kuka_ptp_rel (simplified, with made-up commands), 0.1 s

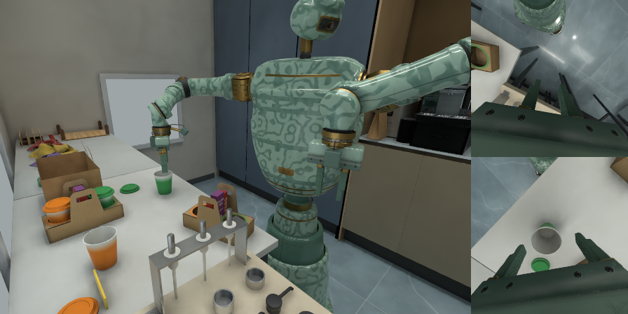R joints 85 88 -94 121 109 -93 102, 348 -421 129, -1 -1 -100, 65 76 -1, 98. L joints 126 47 -127 132 118 -79 106, 357 199 197, 0 0 -100, -10 99 0, 35. Torso joints 339. Base. Camera 904 313 456, -77 -55 -32, -58 81 1

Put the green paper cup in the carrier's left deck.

R: PTP_REL {A1 -0.79, A2 0.16, A3 -0.41, A4 -1.04, A5 -1.03, A6 1.55, A7 -1.68}
L: PTP_REL {A1 0.00, A2 -0.06, A3 0.02, A4 -0.01, A5 0.02, A6 0.00, A7 0.04}
